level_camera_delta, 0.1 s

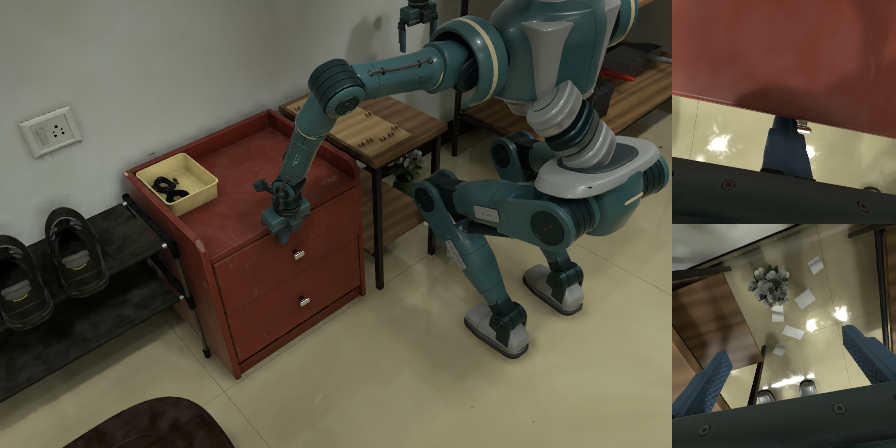R 208 788 1839, 1 100 0, 83 0 55, 110. L -196 969 1135, -19 95 24, 78 0 63, 0. Base. Camera 1386, -4 64 77, 100 7 0

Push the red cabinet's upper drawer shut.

R500500500 L498500502500500500501 B500500500
